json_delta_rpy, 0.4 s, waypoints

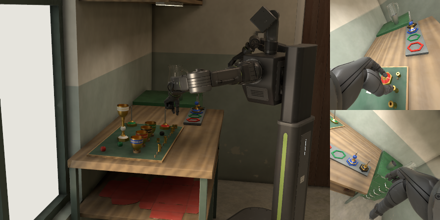R 441 -339 1030, 0 0 -100, 97 26 0, 81, tips 13 -10 103, 18 89 104, 3 90 105, -11 90 102, -24 88 86. L 422 282 872, -6 -18 -98, -93 38 -1, 13, tips 13 -21 104, 13 -57 106, 5 -36 63, -8 -34 56, -17 -33 50. Base. Camera -925 1950 1394, 63 -74 -23, -76 -65 1

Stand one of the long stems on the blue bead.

{"right": {"position": {"x": 0.0, "y": -0.1, "z": 0.0}, "rotation": {"roll": -0.1, "pitch": 0.0, "yaw": 0.0}, "thumb": {"thumb_x": -0.1, "thumb_y": 0.1, "thumb_z": 0.0}}, "left": {"position": {"x": -65.9, "y": 157.3, "z": -19.4}, "rotation": {"roll": -0.8, "pitch": 0.8, "yaw": 2.2}, "thumb": {"thumb_x": 0.2, "thumb_y": -0.3, "thumb_z": 0.3}, "index": {"index_x": -0.2, "index_y": -0.3, "index_z": 0.0}, "middle": {"middle_x": -0.1, "middle_y": 0.0, "middle_z": 0.1}, "ring": {"ring_x": 0.0, "ring_y": 0.0, "ring_z": 0.2}, "little": {"little_x": 0.2, "little_y": 0.0, "little_z": 0.0}}, "base": {"forward": 0.0, "left": -0.2, "turn_left": 0.0}}
